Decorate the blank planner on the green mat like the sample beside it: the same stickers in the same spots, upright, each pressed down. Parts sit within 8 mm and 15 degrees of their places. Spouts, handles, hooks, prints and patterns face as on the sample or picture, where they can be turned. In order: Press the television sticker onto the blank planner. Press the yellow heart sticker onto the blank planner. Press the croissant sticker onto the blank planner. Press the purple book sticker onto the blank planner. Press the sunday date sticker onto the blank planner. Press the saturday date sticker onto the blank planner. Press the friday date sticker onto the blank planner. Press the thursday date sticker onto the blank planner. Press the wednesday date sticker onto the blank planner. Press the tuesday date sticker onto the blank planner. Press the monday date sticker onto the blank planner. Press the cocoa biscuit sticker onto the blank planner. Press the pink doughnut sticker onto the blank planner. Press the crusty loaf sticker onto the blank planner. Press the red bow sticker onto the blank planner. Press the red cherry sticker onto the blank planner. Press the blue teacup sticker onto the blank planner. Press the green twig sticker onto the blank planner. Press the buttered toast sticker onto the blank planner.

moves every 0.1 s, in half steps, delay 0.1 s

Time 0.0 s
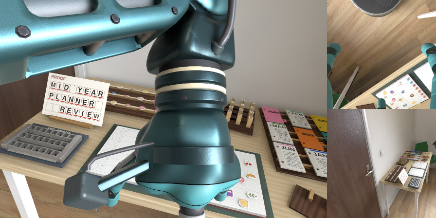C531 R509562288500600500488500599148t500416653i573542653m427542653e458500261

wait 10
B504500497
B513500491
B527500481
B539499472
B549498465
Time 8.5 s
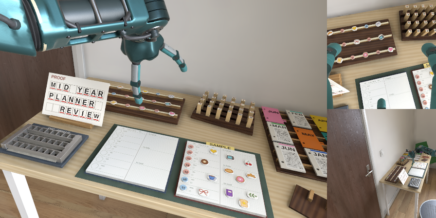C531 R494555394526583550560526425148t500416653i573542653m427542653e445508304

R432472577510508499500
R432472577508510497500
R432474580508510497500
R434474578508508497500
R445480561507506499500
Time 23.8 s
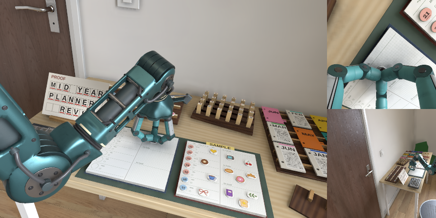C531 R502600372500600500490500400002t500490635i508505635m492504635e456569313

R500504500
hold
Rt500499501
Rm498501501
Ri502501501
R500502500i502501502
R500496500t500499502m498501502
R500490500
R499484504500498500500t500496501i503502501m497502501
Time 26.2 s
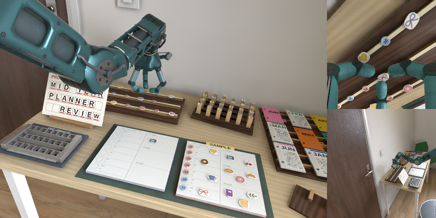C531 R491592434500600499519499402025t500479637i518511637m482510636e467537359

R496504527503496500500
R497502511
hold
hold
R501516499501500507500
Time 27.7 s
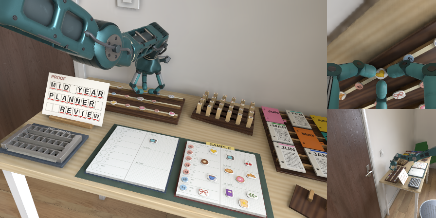C531 R490597440495600502521503402019t500483637i516509636m485509637e469532362

Rt500501499i499499500m502499499
Rt500503498i496498498m504498497
Rt500504497i495497496m506496495
hold
hold
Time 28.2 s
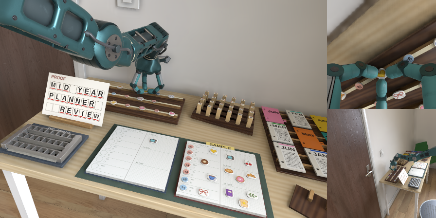C531 R490597440495600502521503402016t500484636i515508636m486508637e469532362

R497496500497500494500
R497486497496500490500
R498476479497502492500
R500472455
R501478425500502500500
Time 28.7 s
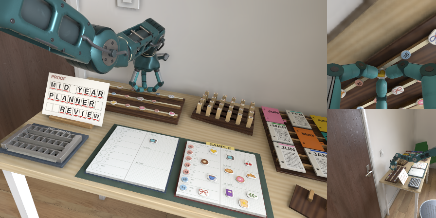C531 R490593435500600500520500402016t500484636i515508635m486508637e466540358

R502484404500504500500
R502494395499504501500
R501500394499504501500
R502510393497504500500
R502516393497504500500
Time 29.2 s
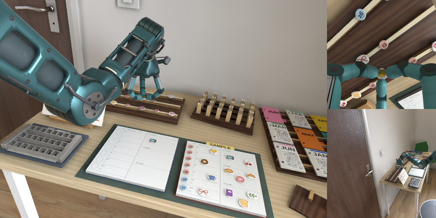C531 R491591407500600501517501401016t500484636i515508635m486508636e462558337

R502518393499504501500
R502516395
R502514407497502500500
R501512422497502500500
R501508448499502501500
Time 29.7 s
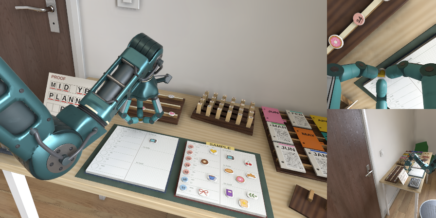C531 R491595383500600501514500401016t500484636i515508635m486508636e456567318

R501504470
R499502487
hold
hold
hold
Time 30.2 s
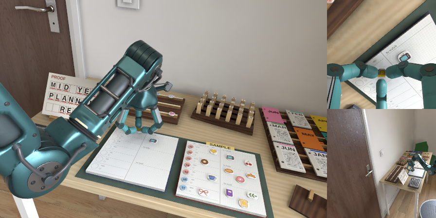C531 R491596377500600500514500401016t500484636i515508635m486508636e454568315

R501512501499504499500
R501524501499506499500
R500524500500504500500
R500516500
R500508500
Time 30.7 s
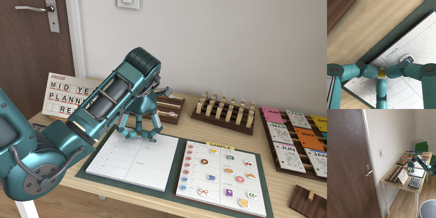C531 R491600377500600500511500401016t500484636i515508635m486508636e453569314

R500504500t500503498i496498498m505497497
Rt500501499i499499499m502499499
Rt500499500i501500500m499500500
Rt500498500i501501500m499501500
Rt500497500i502501500m498501500
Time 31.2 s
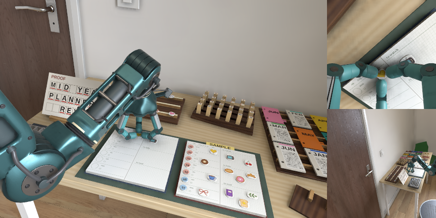C531 R491601377500600500511500401017t500484636i515509635m486508636e453569314

Rt500497500i503502500m497502500
Rt500497501i501501500
Rm497502501
Rt500498501
Rm498501501
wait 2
R500494500t500504500i497498501m504498500
